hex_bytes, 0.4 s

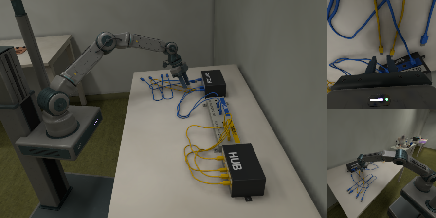R 68 762 1434, 35 91 -21, 51 0 86, 30. Base. Camera 816, -4 54 84, 100 8 0

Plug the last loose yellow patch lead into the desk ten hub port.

8C880A91F8107E481ABAE800800800
